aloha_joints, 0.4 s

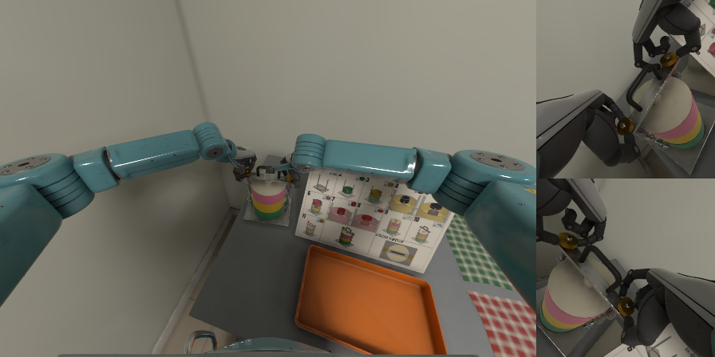R joints 83 25 -90 97 42 -77 79, 550 -76 192, 0 0 -100, 100 -2 0, 12, tips 3 28 107, 31 64 108, 6 45 72. L joints 82 29 -87 88 57 -55 37, 576 76 190, 0 0 -100, -87 49 0, 13, tips 17 -27 106, 17 -66 108, 6 -45 63. Torso joints 352. Base. Head 0 46. Camera 133 0 629, 69 0 -72, 0 -100 0
[1.433, 0.506, -1.520, 1.533, 0.993, -0.960, 0.651, 0.13, 0.017, -0.027, 0.106, 0.017, -0.066, 0.108, 0.006, -0.045, 0.063, 1.452, 0.443, -1.574, 1.692, 0.734, -1.337, 1.375, 0.12, 0.003, 0.028, 0.107, 0.031, 0.064, 0.108, 0.006, 0.045, 0.072, 0.352, 0.000, 0.000, 0.000, 0.001, 0.803]

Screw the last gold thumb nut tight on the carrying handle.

[1.433, 0.506, -1.520, 1.532, 0.995, -0.959, 0.647, 0.00, 0.017, -0.031, 0.104, 0.019, -0.058, 0.105, 0.006, -0.045, 0.063, 1.452, 0.442, -1.574, 1.691, 0.734, -1.338, 1.375, 0.00, 0.008, 0.035, 0.106, 0.026, 0.057, 0.106, 0.006, 0.045, 0.071, 0.352, 0.000, 0.000, 0.000, 0.003, 0.803]
